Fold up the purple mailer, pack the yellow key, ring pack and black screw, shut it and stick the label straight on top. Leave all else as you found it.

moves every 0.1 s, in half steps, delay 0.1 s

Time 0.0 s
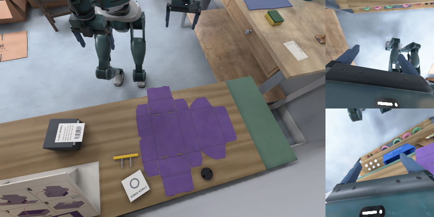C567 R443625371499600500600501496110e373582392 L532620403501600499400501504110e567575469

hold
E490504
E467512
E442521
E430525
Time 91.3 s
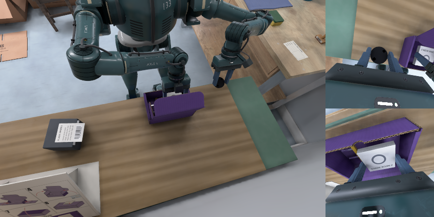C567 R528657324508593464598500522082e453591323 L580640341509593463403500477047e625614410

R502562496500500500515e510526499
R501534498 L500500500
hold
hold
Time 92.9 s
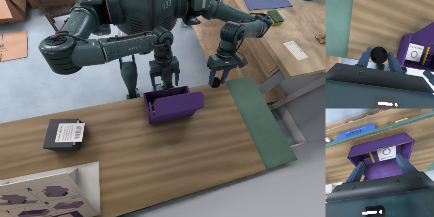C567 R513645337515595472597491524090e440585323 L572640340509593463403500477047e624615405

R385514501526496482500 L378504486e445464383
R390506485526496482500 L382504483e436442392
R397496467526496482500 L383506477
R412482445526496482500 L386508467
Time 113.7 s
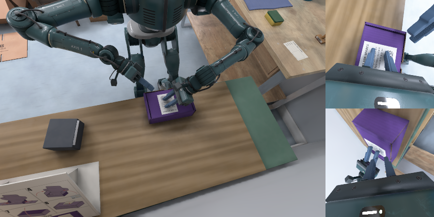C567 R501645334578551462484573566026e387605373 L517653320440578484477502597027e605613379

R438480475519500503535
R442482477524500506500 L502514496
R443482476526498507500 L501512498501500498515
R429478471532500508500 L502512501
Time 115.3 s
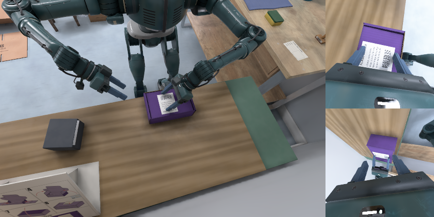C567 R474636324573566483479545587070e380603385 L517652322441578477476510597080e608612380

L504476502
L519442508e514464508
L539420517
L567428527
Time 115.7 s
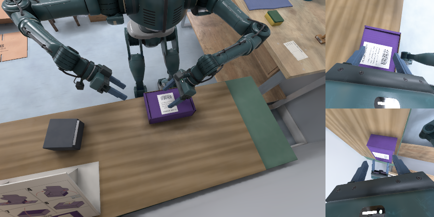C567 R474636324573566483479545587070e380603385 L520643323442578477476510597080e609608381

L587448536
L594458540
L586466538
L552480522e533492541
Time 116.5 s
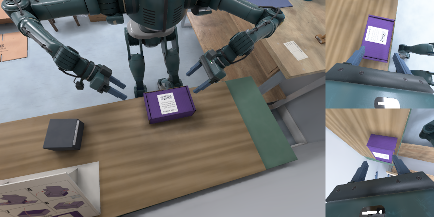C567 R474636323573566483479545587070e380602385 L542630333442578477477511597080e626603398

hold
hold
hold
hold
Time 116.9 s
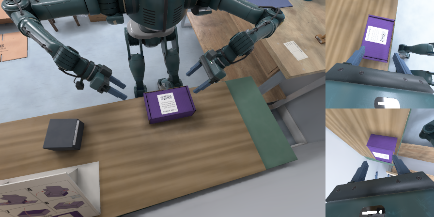C567 R474636324573566483479545587070e380602385 L542630333442578477476511597080e625603398

hold
hold
hold
hold
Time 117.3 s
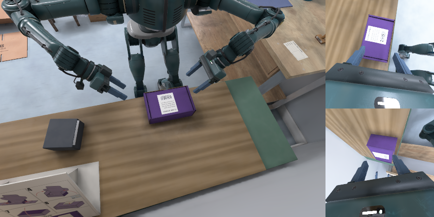C567 R474636324573566483479545587070e380602385 L543630333442578477476511597080e625603398

done
